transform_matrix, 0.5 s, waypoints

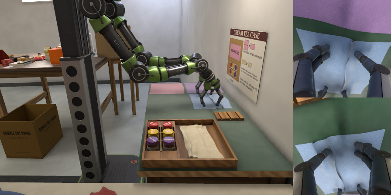R 672 -107 19, 1 -1 -100, -100 9 -1, 58, tips 0 -38 145, 12 37 147, -12 37 147. L 677 71 19, 0 -1 -100, 100 4 0, 58, tips 0 38 146, 12 -37 147, -12 -37 147. Base. Camera 388 -1215 487, -7 93 -35, 100 6 -5
right matrix: -0.093 -0.996 0.005 0.672 -0.996 0.093 -0.007 -0.107 0.007 -0.006 -1.000 0.019; gripper: 0.058; thumb: 0.000 -0.038 0.145; index: 0.012 0.037 0.147; middle: -0.012 0.037 0.147
left matrix: -0.043 0.999 0.005 0.677 0.999 0.043 -0.006 0.071 -0.006 0.004 -1.000 0.019; gripper: 0.058; thumb: 0.000 0.038 0.146; index: 0.012 -0.037 0.147; middle: -0.012 -0.037 0.147
base: 0.000 0.000 0.000

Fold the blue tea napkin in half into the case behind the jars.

right matrix: -0.093 -0.996 0.004 0.668 -0.996 0.093 -0.007 -0.106 0.007 -0.004 -1.000 0.012; middle: -0.012 0.038 0.146
left matrix: -0.043 0.999 0.003 0.672 0.999 0.043 -0.006 0.071 -0.006 0.003 -1.000 0.013; thumb: 0.000 0.039 0.146; index: 0.012 -0.037 0.146
